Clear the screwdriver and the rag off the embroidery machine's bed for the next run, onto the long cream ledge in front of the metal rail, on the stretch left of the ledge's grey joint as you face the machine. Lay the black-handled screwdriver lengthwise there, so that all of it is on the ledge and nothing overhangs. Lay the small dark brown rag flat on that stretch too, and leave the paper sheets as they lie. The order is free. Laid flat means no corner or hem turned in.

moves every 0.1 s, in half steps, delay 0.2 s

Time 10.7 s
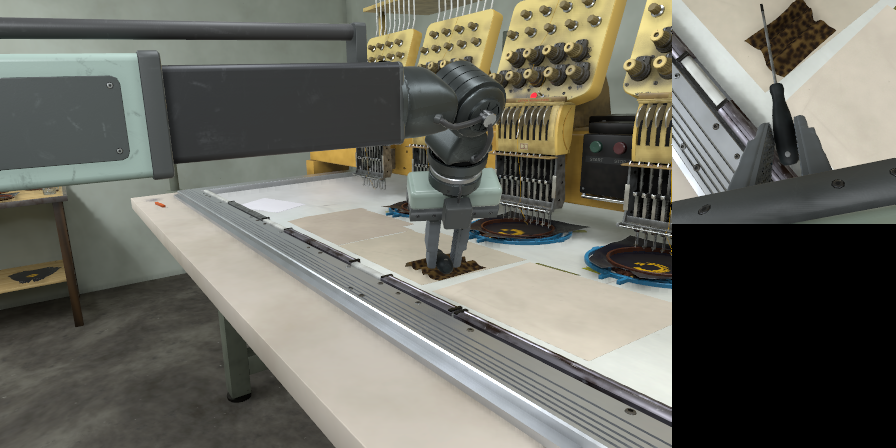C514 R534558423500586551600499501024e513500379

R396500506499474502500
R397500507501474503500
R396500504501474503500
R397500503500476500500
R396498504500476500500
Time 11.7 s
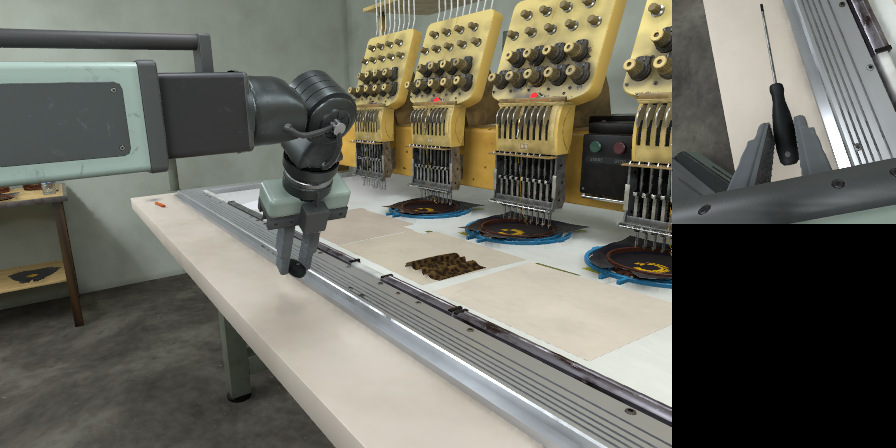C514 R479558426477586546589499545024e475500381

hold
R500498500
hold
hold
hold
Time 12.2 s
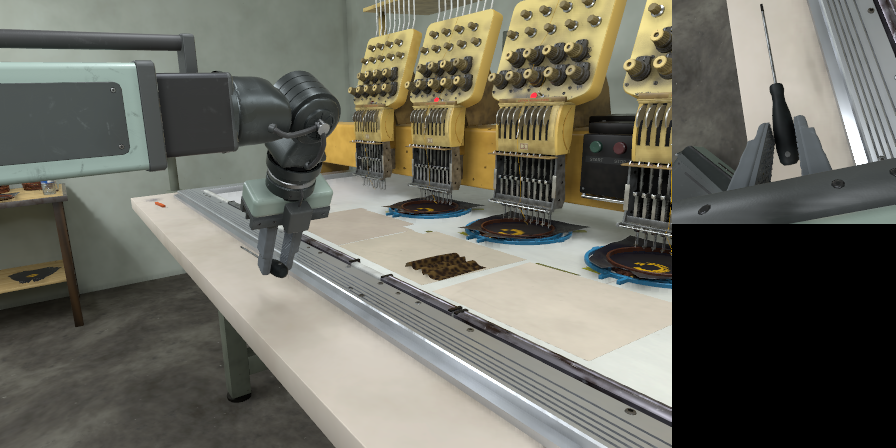C514 R474558426475586545587500549024e470500382

R500504500
R500518500e498518499
R500536500e497534501
R500548500e497544501
R500548500e497544501
R500542500e501544498
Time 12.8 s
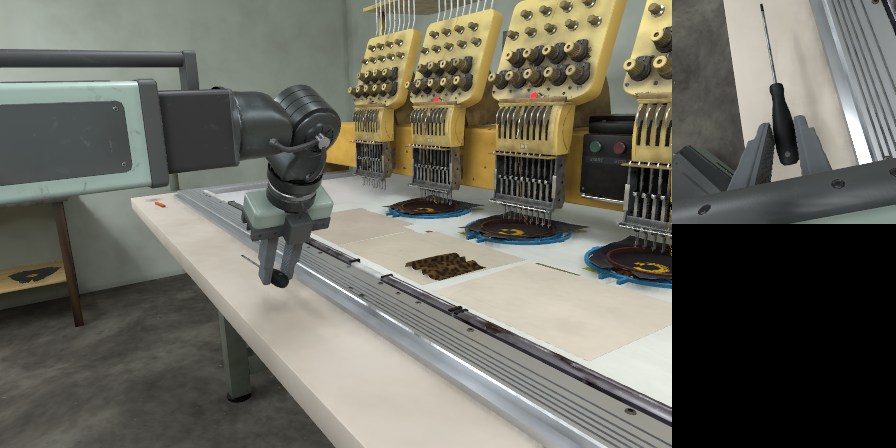C514 R474563426475586545587500549024e470504382

R500530500e501532498
hold
hold
hold
hold
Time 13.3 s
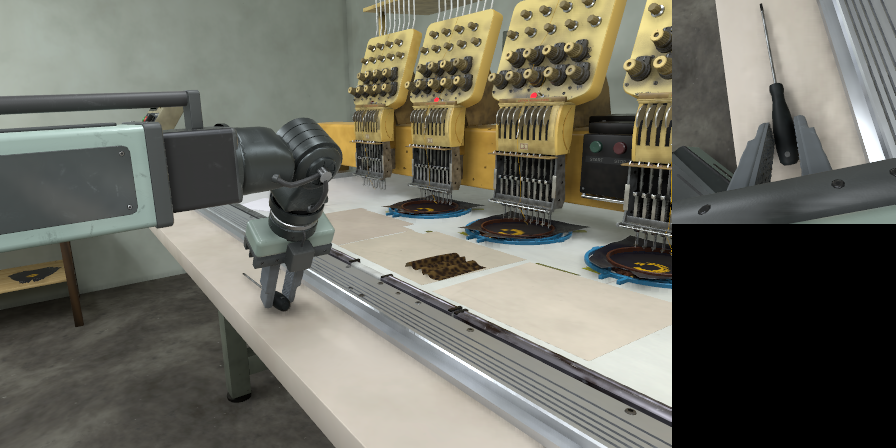C514 R474571426475586545587500549024e470514382

R500500500500500500521
hold
hold
hold
hold
hold
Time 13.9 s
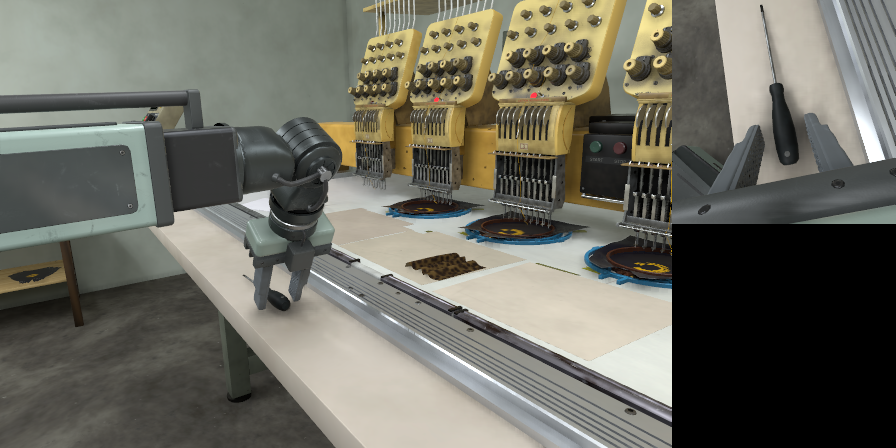C514 R474571426475586545587500549045e470513382

R500498500
R500486500e500486500
R500470500e500468500
R500454500e501460498
R500450500e501456498
R500454500e498456499
R500466500e497464501
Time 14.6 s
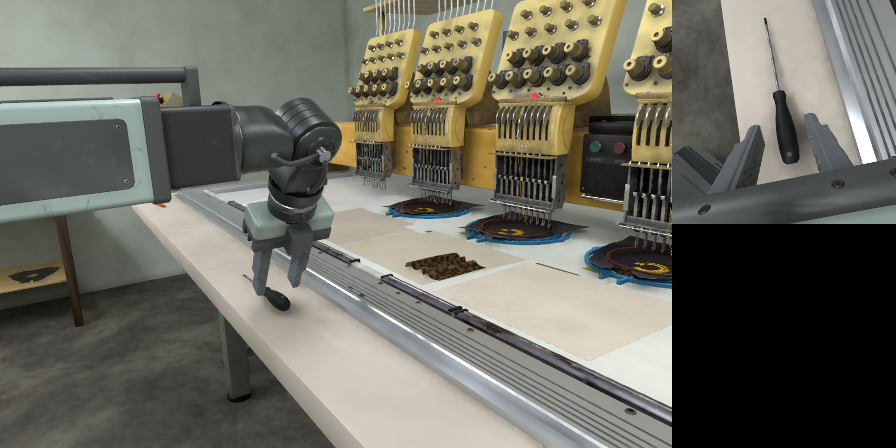C514 R474564426475585545587500549045e470508382

hold
R500498500
hold
hold
hold
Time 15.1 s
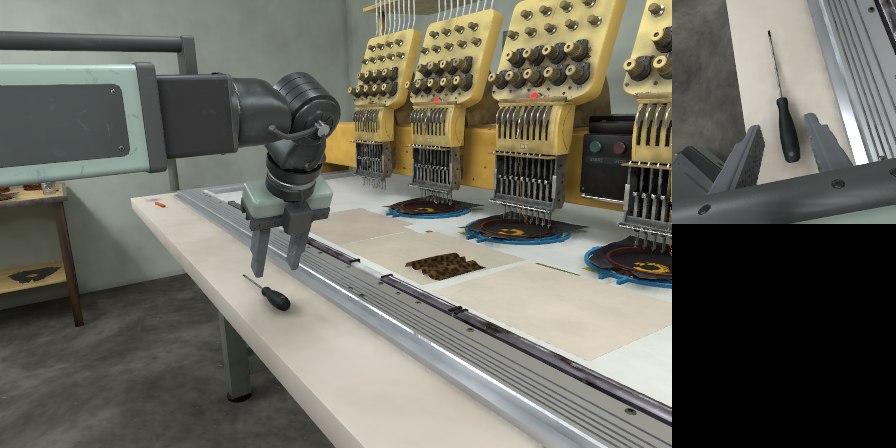C514 R474558426475586545587500549045e470501382

R529500514500518500480
R560500527500536500500
R580500536500548500500
R592498540501554498500
R597498543501558498500
R597498543501558498500
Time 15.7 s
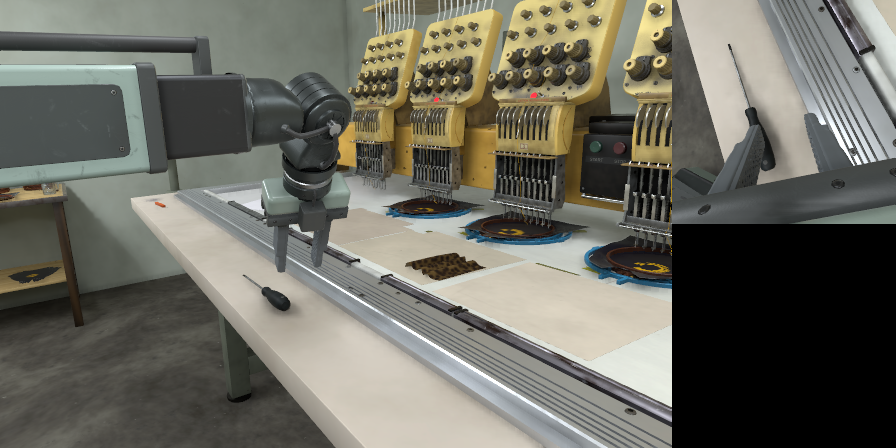C514 R485558431485586549596501528045e474501384

R598498541499560497500
R599498539499560497500
R599498539501558498500
R599500539501560498500
R597500538501560498500
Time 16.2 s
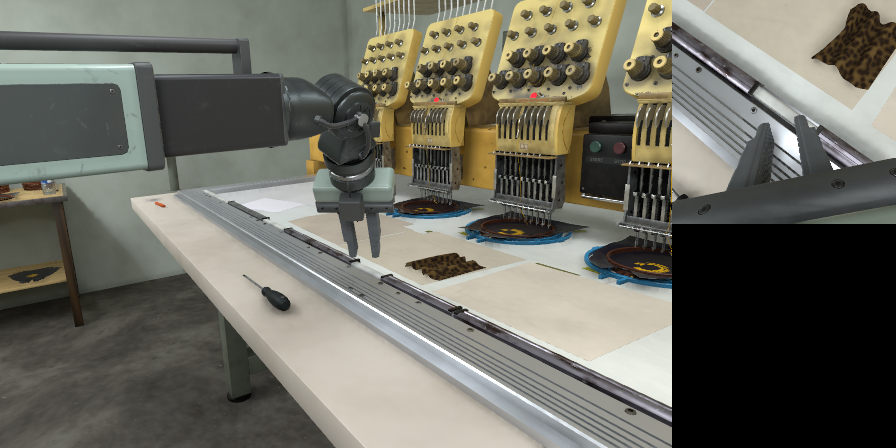C514 R512558442513586549596500474025e482500395

R595498537501558498500
R589498535501556498500
R583498530501552498500
R566498523501540498500
R547498517501528498500
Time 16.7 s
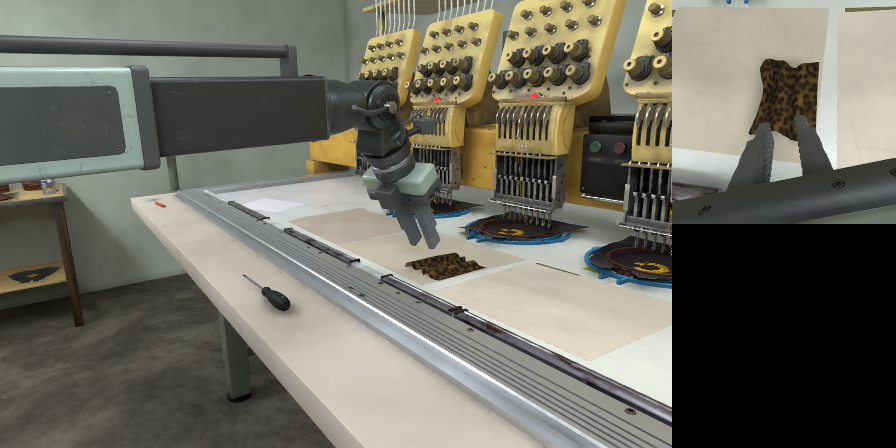C514 R538559452536586535569500427025e493501414

R525498508501516498500
hold
hold
hold
hold
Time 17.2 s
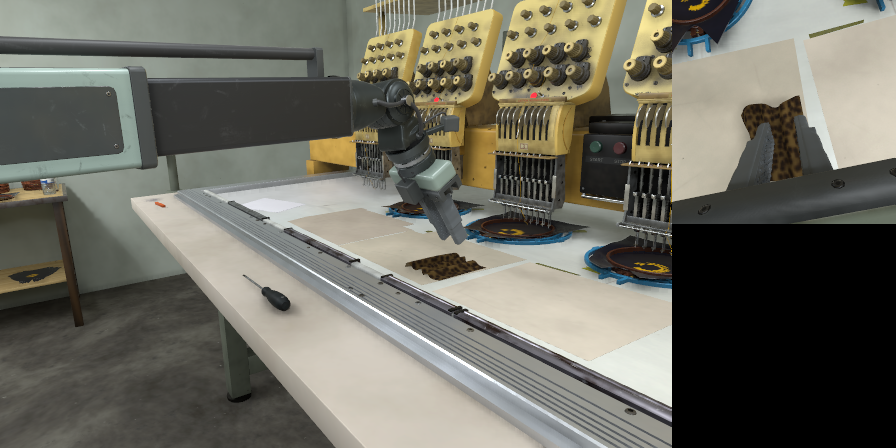C514 R549558456544586526550500414025e500501423

R500510500e501510503
R500528500e501528503
R500542500e501540503
R500548500e503544503
R500546500e501544503
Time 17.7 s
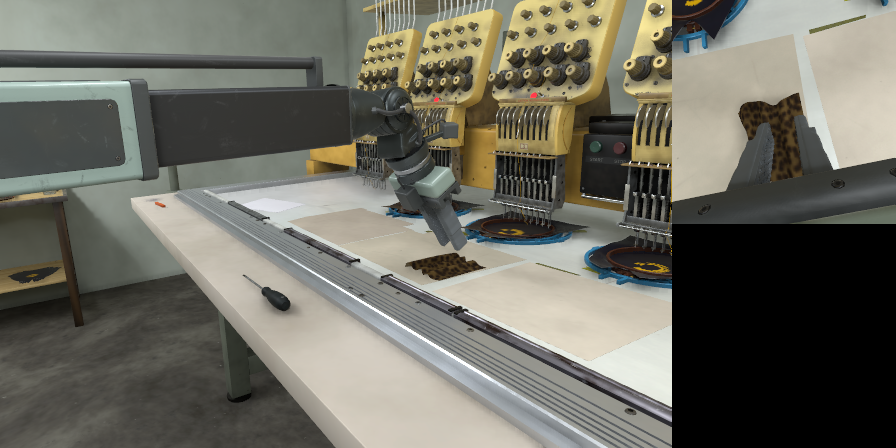C514 R549562456544586526550500414025e499504423

R500536500500500500500e501536503
R500516500
hold
hold
hold
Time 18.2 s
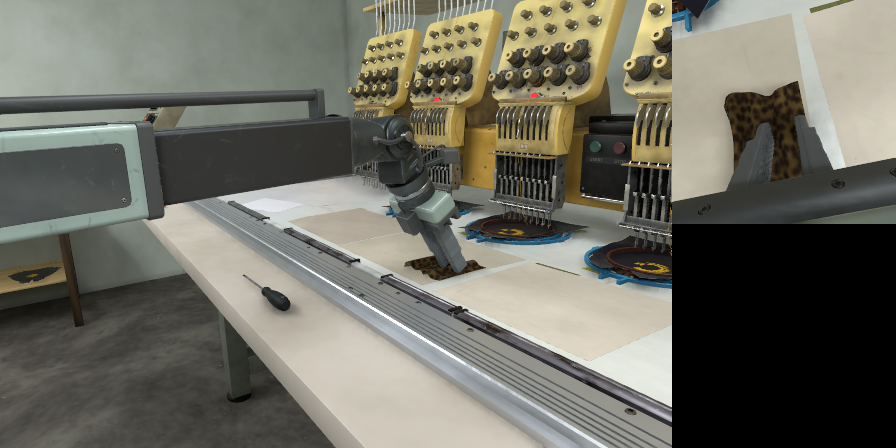C514 R549571456544586526550500414025e499513423

hold
R500500500500500500492
hold
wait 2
R500500500500500500493
hold
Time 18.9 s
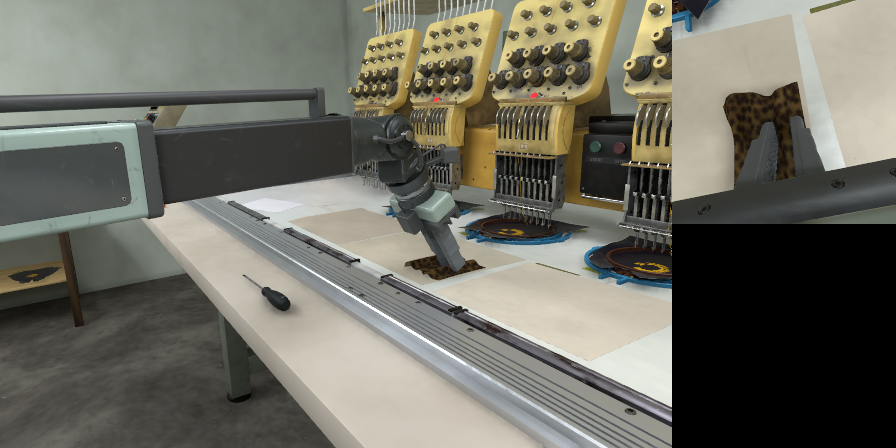C514 R549571456544586526550500414017e499513423

R500500500500500500497
hold
R500500500500500500497
hold
hold
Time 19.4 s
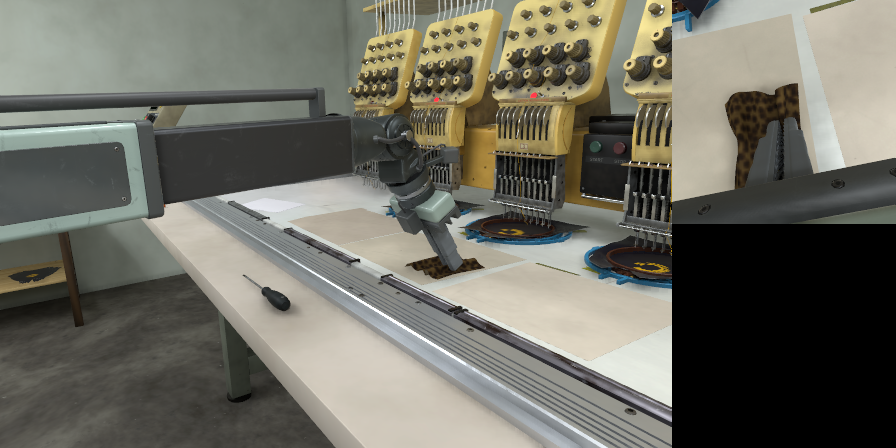C514 R549571456544586526550500414002e500513423

hold
R500496500
R500486500e500488500
R500472500e500472500
R500456500e496462498
R500444500e493456497
R500442500e493456497
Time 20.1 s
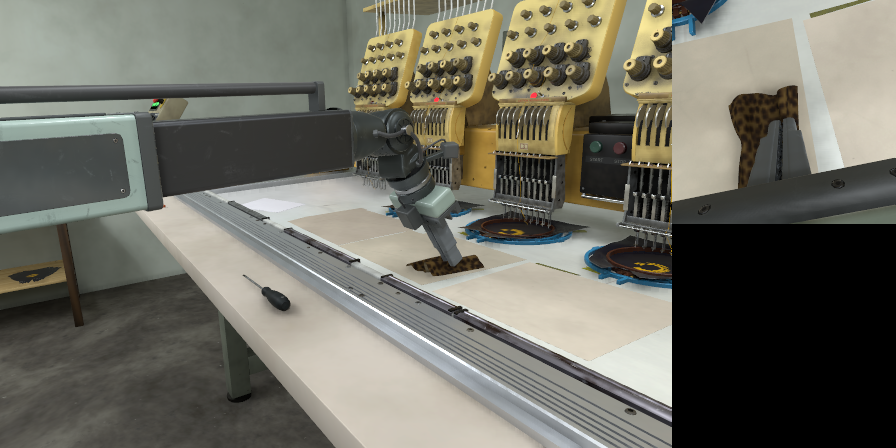C514 R549568456544586526550500414002e500510423

R500446500e496456498
R500446500e496456498
R500450500e498456499
R501448498e498456499
R501452498e500456500
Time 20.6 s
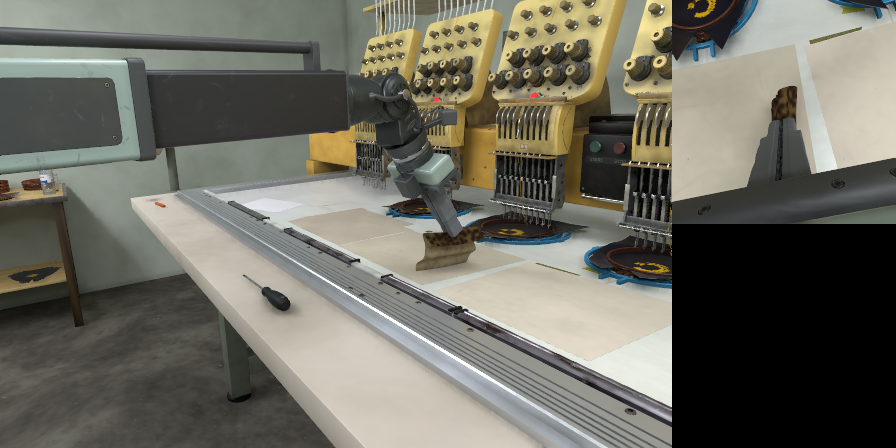C514 R549555456545585527550500414002e499498423

R500460500e507456505
R500478500e505474504
hold
hold
hold
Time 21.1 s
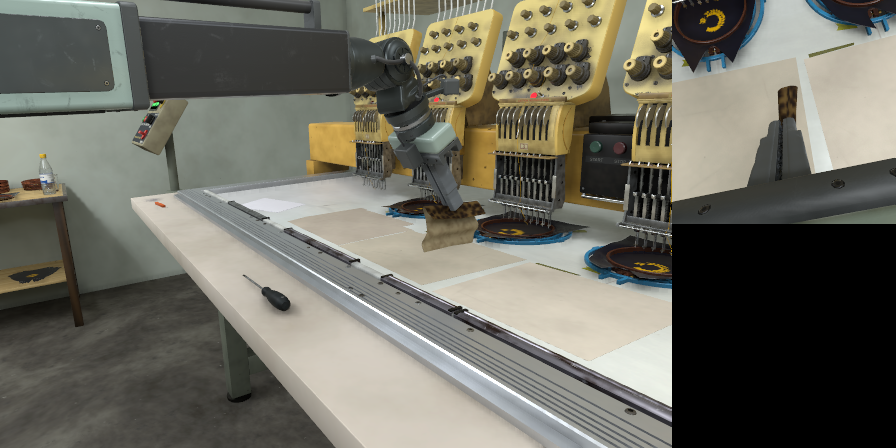C514 R549544456544586526550500414002e500487423

hold
hold
hold
hold
hold
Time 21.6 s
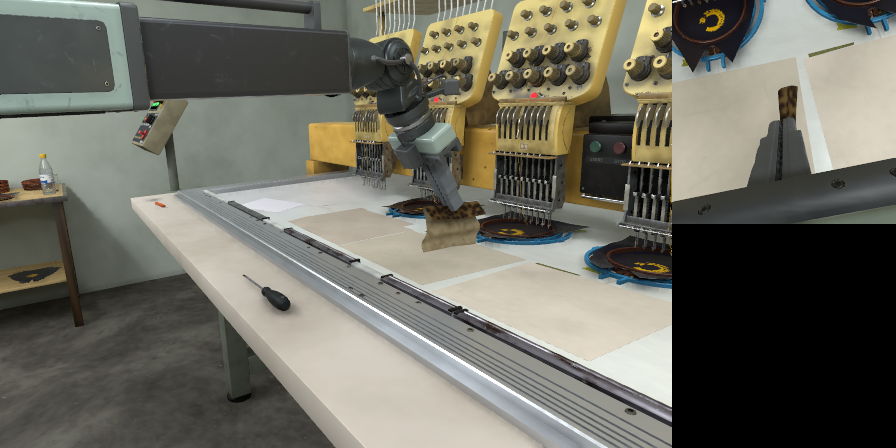C514 R549545456544586526550500414002e500487423

hold
hold
hold
hold
hold
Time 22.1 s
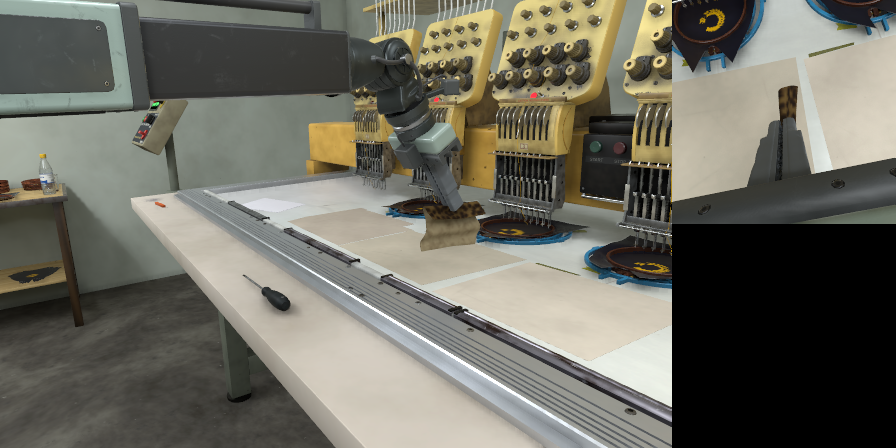C514 R549545456544586526550500414002e500487423

R469498507500490500500
R434498514501478498500
R409496516501470498500
R399498519500464500500
R394500521500462500500
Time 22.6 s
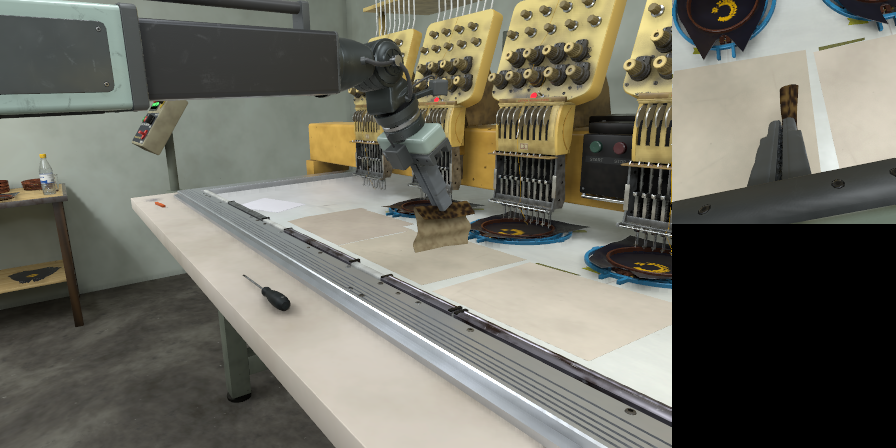C514 R542544458542586529557500418002e494487422

R394498521500462500500
R393498523502462501500
R394498521502462501500
R392498520502462501500
R390498519502462501500
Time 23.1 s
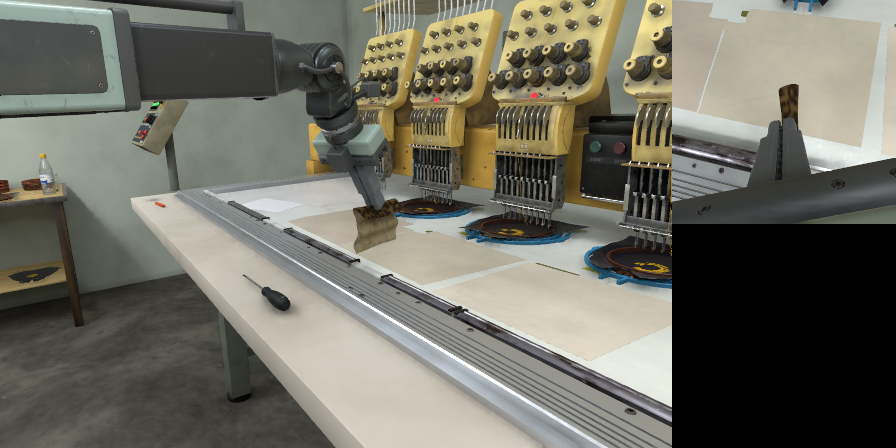C514 R513544463531585543581499442002e474487417

R392500520502462501500
R392500520500462500500
R392498520502462501500
R393496518501462503500
R391498517501462503500
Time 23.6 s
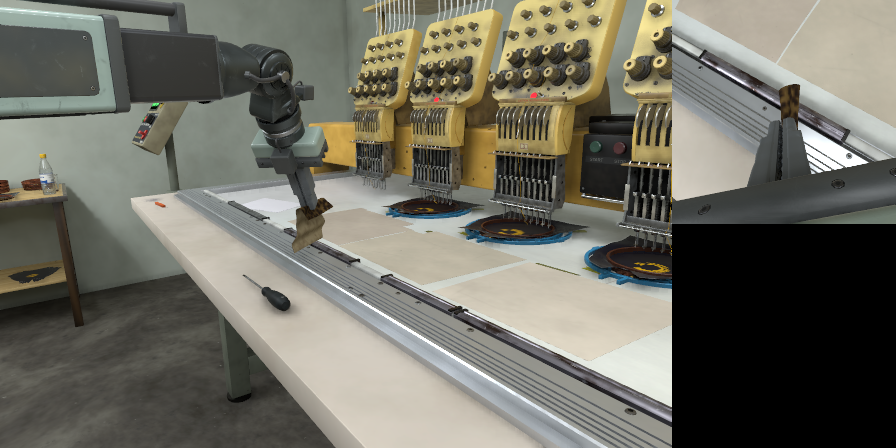C514 R483544468515584552597499474002e457487415

R391498517502462501500
R391498517502462501500
R394496516501462503500
R394498516501462503500
R392498515500464500500
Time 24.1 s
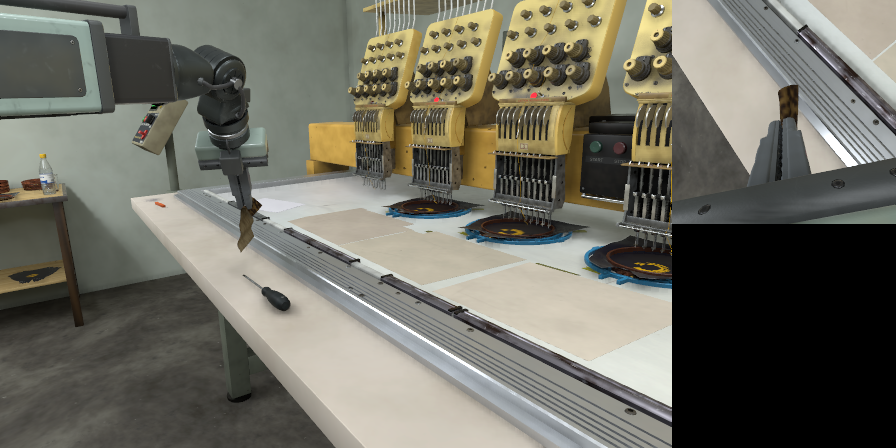C514 R454543473496583555600499509002e442487416

R396496515502466501500
R408496514501468503500
R428498511499474502500
R447498508499480502500
R471498503
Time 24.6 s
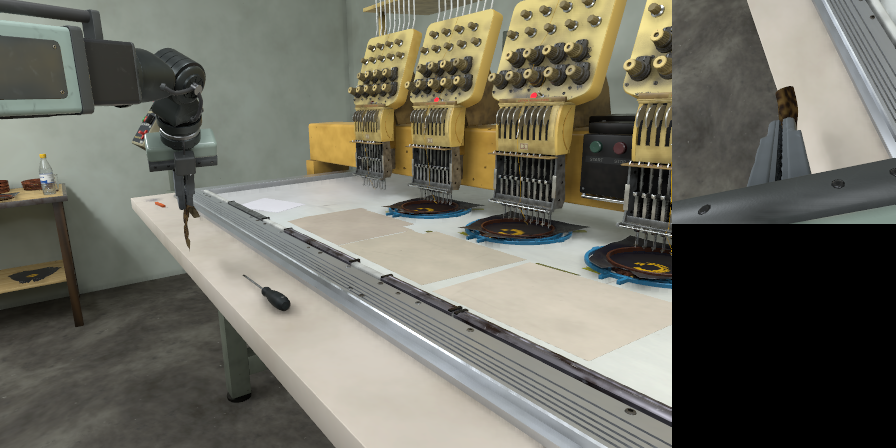C514 R425542477477582552591499541002e428487421

R491498501500496500500
hold
hold
hold
hold
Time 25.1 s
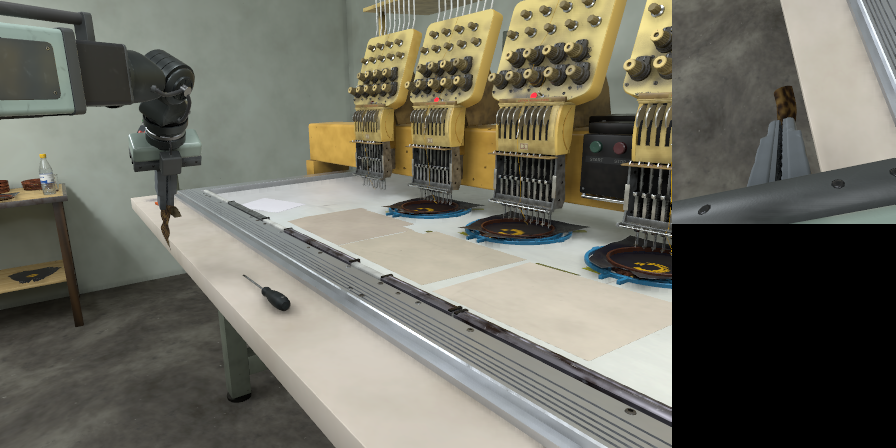C514 R418542478472582549587500549002e425487423

hold
hold
R502504501
R500516500e502516501
R500534500e500532500
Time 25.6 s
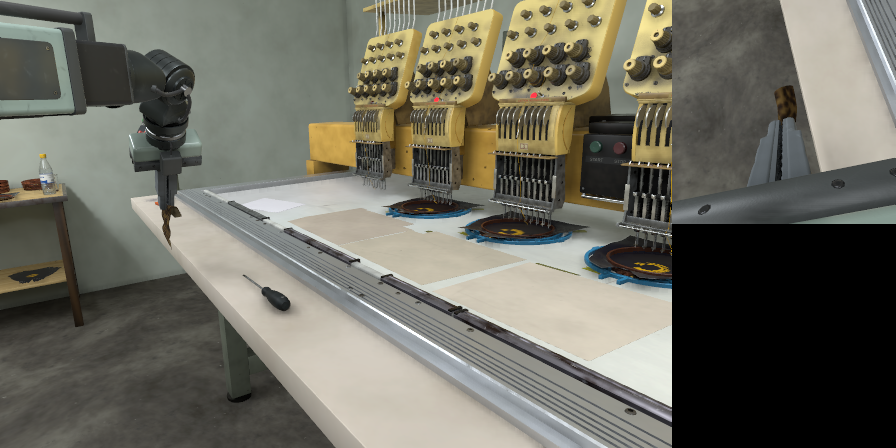C514 R418542478472582549587500549002e425487423

R500548500e499542502
R500558500e497546507
R500554500e498544506
R500552500e499544502
R501550498e500544500
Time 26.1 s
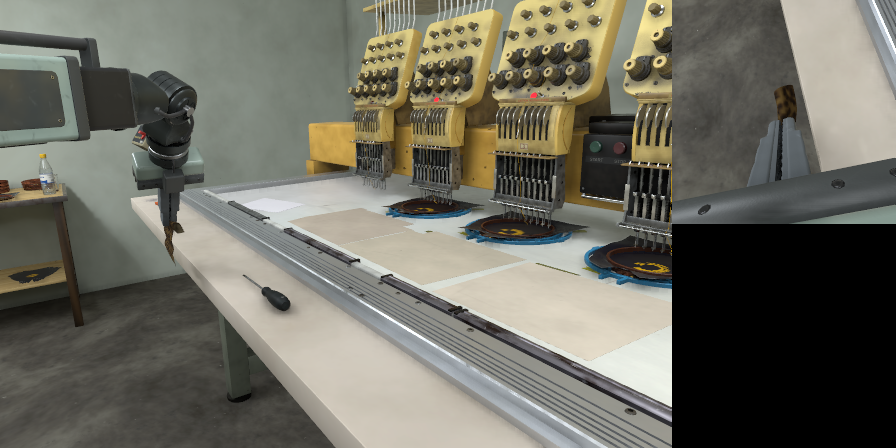C514 R418552478473583548587500549002e425496424

R500550500e500544500
R500544500e501544498
R500534500e503540493
Re502522494
R500502500
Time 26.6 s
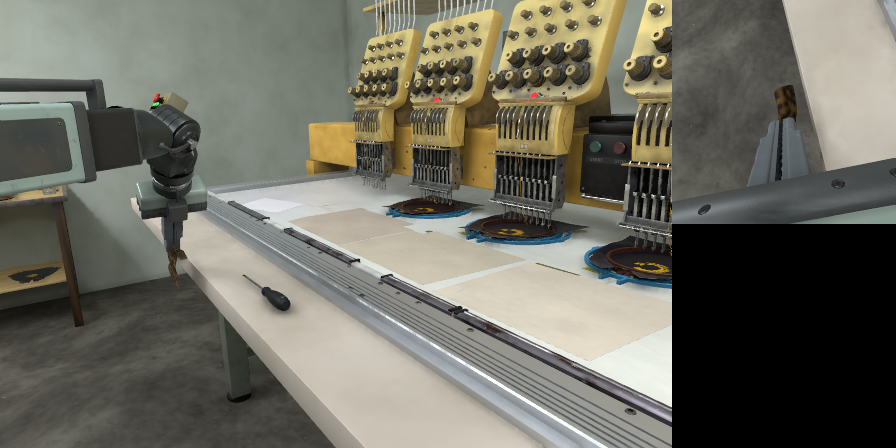C514 R418564478473583549587500549002e425508424

hold
hold
hold
hold
R523500512
R546500526
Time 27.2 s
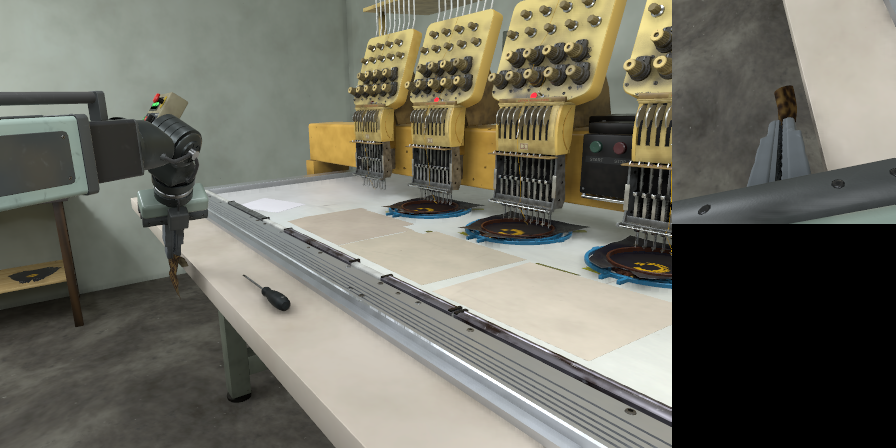C514 R418566478472583549587500549002e425511423

R563500537501500503500
R570500540
R574500542
R570498540501500498500
R562500534499500497500
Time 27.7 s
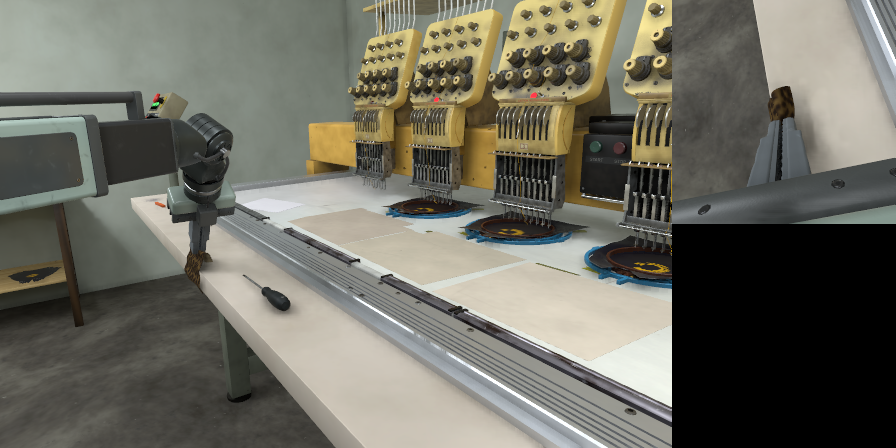C514 R431566485471582549587501549002e437511431

R551504528497500497500
R531514515492500494500
R511520500486502492500
R500522494485502489500
R498518495486500492523
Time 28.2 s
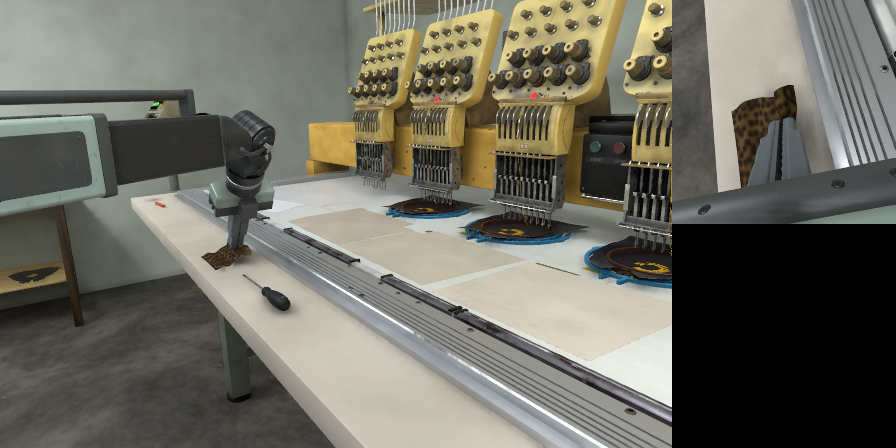C514 R446568494473584547587500550002e450511441

R497510497491498496500
hold
hold
hold
hold
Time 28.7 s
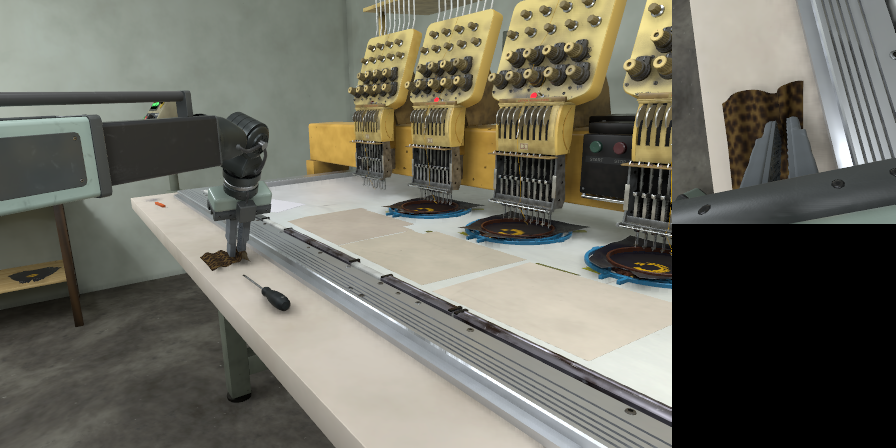C514 R446571493478590538587500550024e447511445

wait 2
R500494500
R500482500e497482501
R500466500e498468499
R500452500e500458496
R500444500e501456492
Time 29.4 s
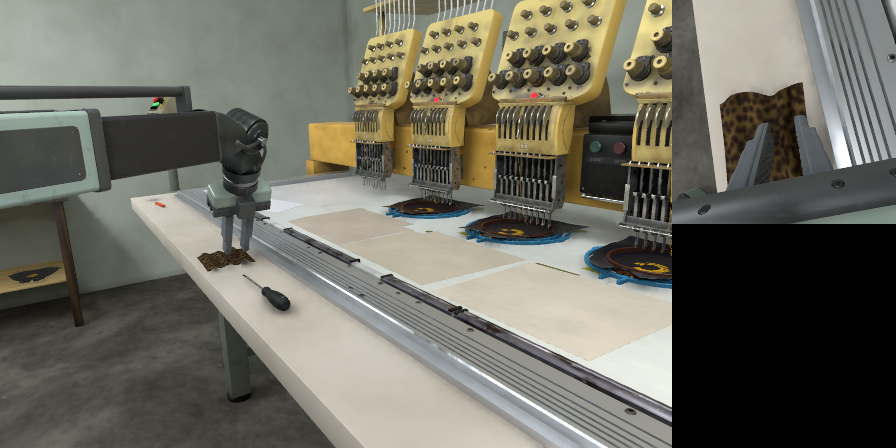C514 R446569493478590538587500550025e447510446

R500442500e501456492
R500444500e500456494
R500450500e498456499
R500458500e493456506
R500476500e493472506
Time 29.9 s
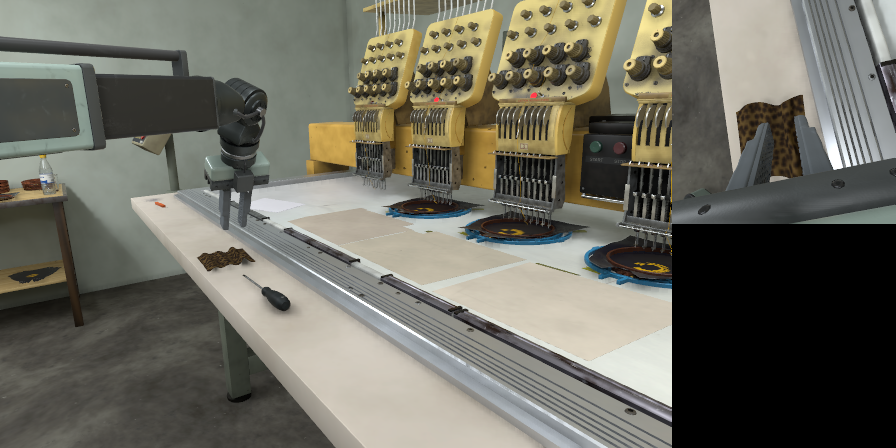C514 R446556493477589540587500550025e448497445

hold
hold
hold
hold
R510496482502502501540
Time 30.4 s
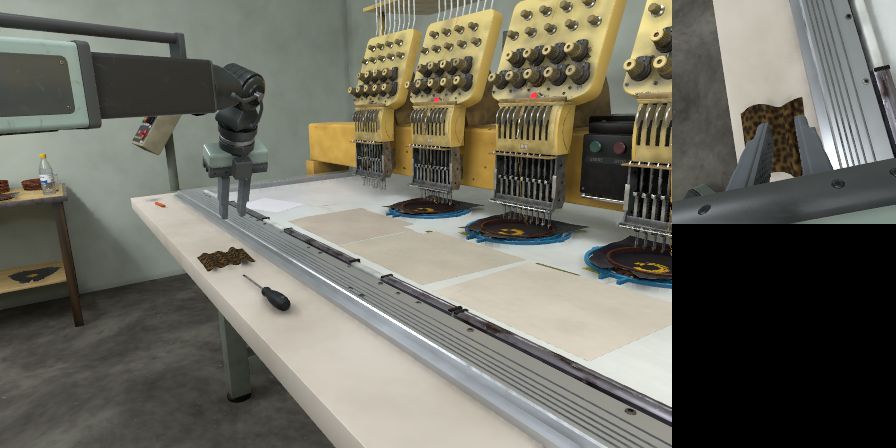C514 R446551493478590538587500550025e447491446

R520494463504502502540
R527492451506500502540
R530490448507498503540
R525492456506500502540
R518494468504500502540
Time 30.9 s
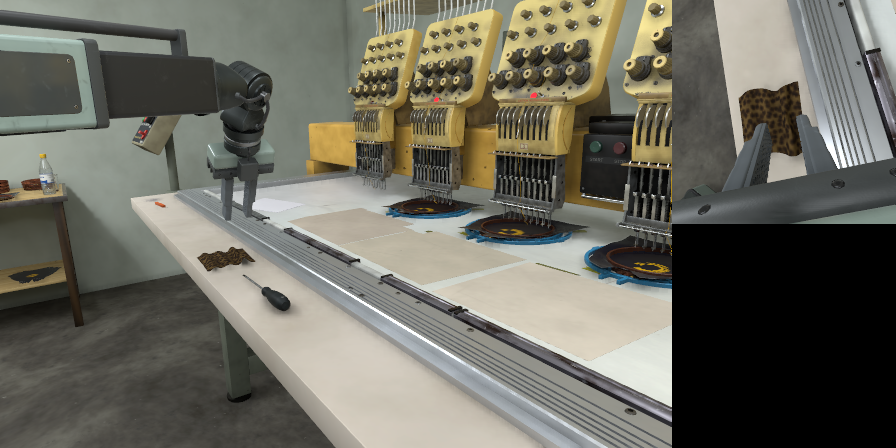C514 R450550484477588541587500549045e451491438

R508498486502500501540
R504500495500500500540
R500500500500500500534
hold
hold
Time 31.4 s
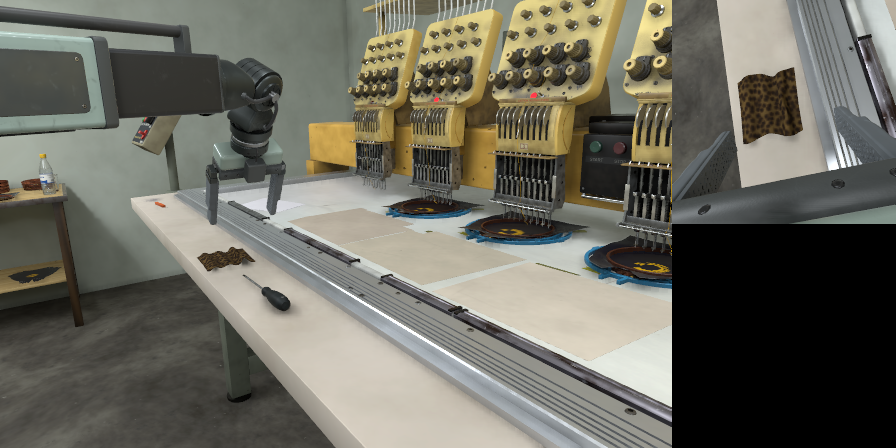C514 R453549479476586544587500549110e455491429

hold
hold
hold
hold
hold
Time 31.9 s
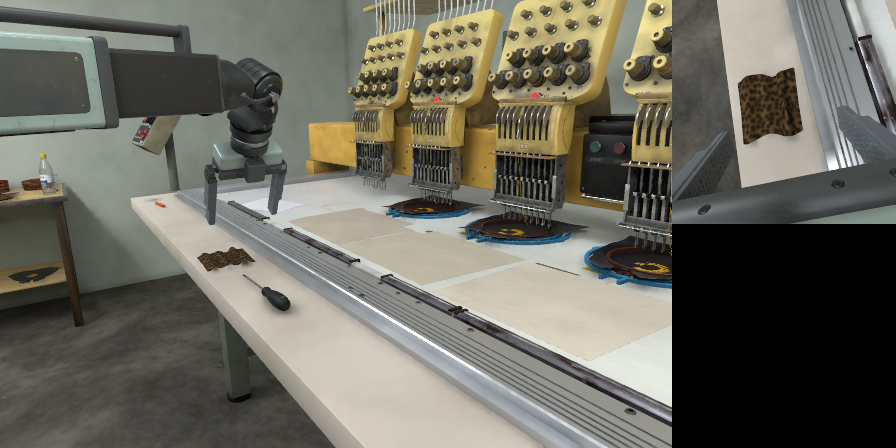C514 R453549479476586544587500549110e455491429

hold
hold
hold
hold
hold
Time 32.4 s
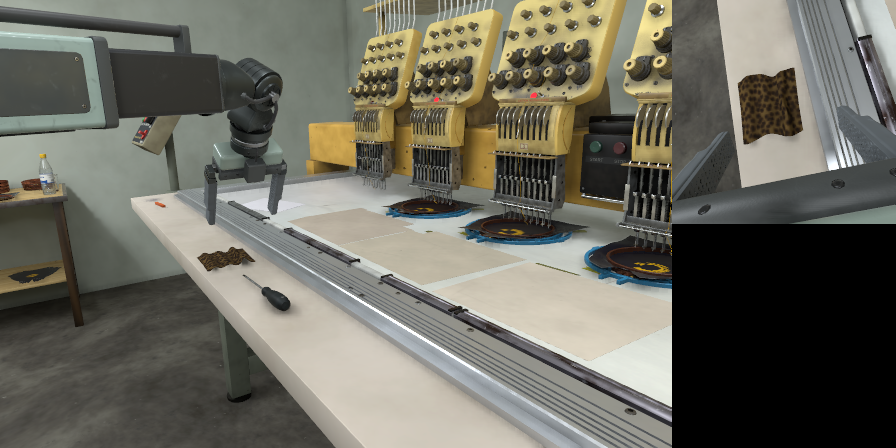C514 R453549479476586544587500549110e455491429

done
